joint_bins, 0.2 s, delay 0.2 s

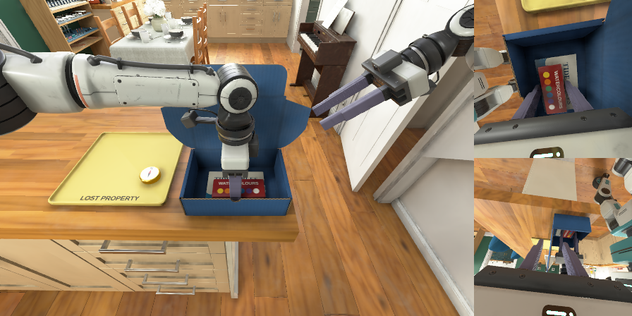R joints 78 49 -57 72 121 -91 -62, 537 -197 176, -1 76 -64, -100 1 3, 50. L joints 100 12 -101 90 100 -81 -14, 445 3 27, 0 0 -100, 100 0 0, 64. Torso joints 390. Base. Head 0 45. Camera 151 0 426, 71 0 -71, 0 -100 0

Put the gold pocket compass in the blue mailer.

128 128 128 127 128 128 128 99 142 133 137 130 141 115 126 128 129 128 128 128 128 128
